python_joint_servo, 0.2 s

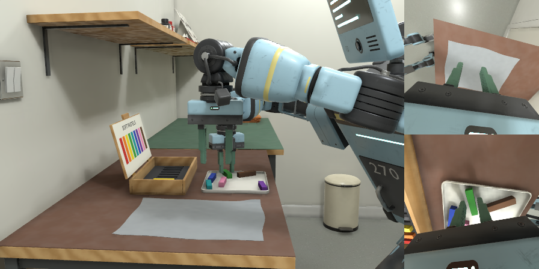R joints 3 98 35 120 97 -88 129, 415 -432 829, 0 0 -100, -100 9 0, 26. L joints 142 -5 -83 42 96 -105 -68, 622 -7 975, 1 0 -100, 90 -44 1, 40. Torso joints 266. Base. Camera 912 721 1152, -33 -93 -16, -94 34 -2
right.servo_j([0.050, 1.718, 0.607, 2.086, 1.691, -1.537, 2.260])
right.gripper.move(0.026)
left.servo_j([2.470, -0.085, -1.440, 0.726, 1.677, -1.839, -1.186])
left.gripper.move(0.040)
torso.move(0.266)
base.move(0.000, 0.000, 0.000)

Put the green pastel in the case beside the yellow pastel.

right.servo_j([0.043, 1.710, 0.600, 2.086, 1.683, -1.522, 2.254])
